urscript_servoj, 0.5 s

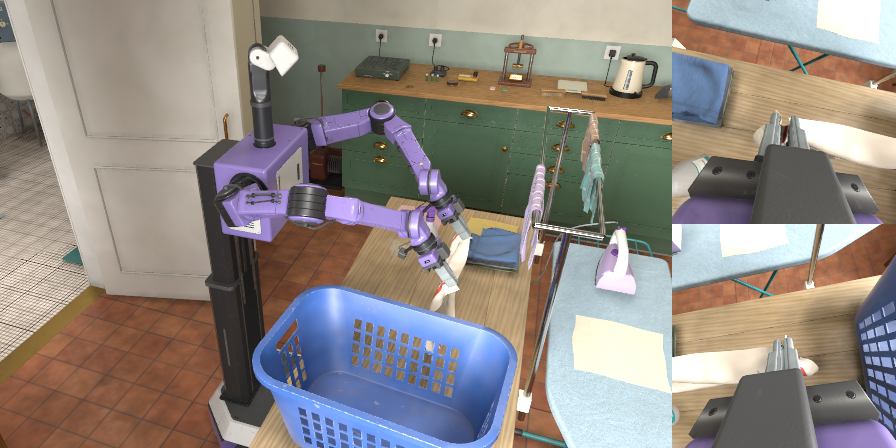R joints 116 24 48 90 -92 -52 91, 667 -133 1052, 61 -1 -79, -2 -100 0, 2. L joints 105 30 64 88 -97 -62 87, 673 128 1053, 62 -1 -79, -2 -100 0, 15. Torso joints 841. Base. Camera 761 -1435 2032, -27 80 -53, 95 31 -1
servoj([2.0307, 0.4243, 0.8381, 1.5704, -1.5987, -0.9133, 1.5900]) # right
rq_move(249) # right
servoj([1.8287, 0.5288, 1.1174, 1.5421, -1.6864, -1.0867, 1.5111]) # left
rq_move(215) # left
set_torso([0.841])
set_base([0.000, 0.000, 0.0000])

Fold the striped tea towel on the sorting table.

servoj([2.0208, 0.4901, 0.7717, 1.8656, -1.8890, -0.9703, 1.9620]) # right
rq_move(255) # right
servoj([1.8024, 0.6317, 1.0326, 1.8437, -1.9219, -1.1303, 1.8149]) # left
rq_move(225) # left
set_base([0.000, 0.000, 0.0004])
